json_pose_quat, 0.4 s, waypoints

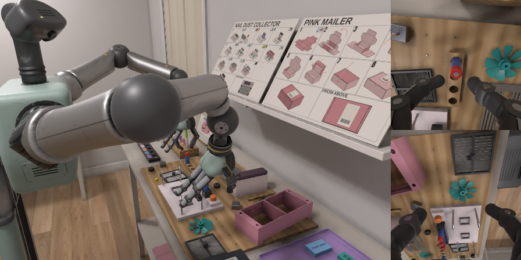R 464 -264 174, 1 25 -97, -100 1 -1, 76, tips 0 -48 145, 23 103 129, 0 46 146, -23 100 131. L 574 251 108, 0 0 -100, 100 -1 0, 28, tips 0 24 145, 23 -102 129, 0 -22 146, -23 -98 133. Base. Camera 145 -936 614, 35 88 -32, 92 -39 -4
{"right": {"position": [0.464, -0.264, 0.174], "rotation": [0.092, -0.697, 0.706, 0.085], "gripper": 0.076, "thumb": [0.000, -0.048, 0.145], "index": [0.023, 0.103, 0.129], "middle": [0.000, 0.046, 0.146], "ring": [-0.023, 0.100, 0.131]}, "left": {"position": [0.574, 0.251, 0.108], "rotation": [0.001, 0.711, 0.703, -0.001], "gripper": 0.028, "thumb": [0.000, 0.024, 0.145], "index": [0.023, -0.102, 0.129], "middle": [0.000, -0.022, 0.146], "ring": [-0.023, -0.098, 0.133]}, "base": [0.000, 0.000, 0.000]}

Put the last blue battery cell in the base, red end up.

{"right": {"index": [0.023, 0.103, 0.128], "ring": [-0.023, 0.103, 0.129]}, "left": {"position": [0.573, 0.250, 0.072], "rotation": [0.000, 0.711, 0.703, 0.000], "gripper": 0.029, "index": [0.023, -0.102, 0.130], "middle": [0.000, -0.023, 0.146], "ring": [-0.023, -0.101, 0.130]}}
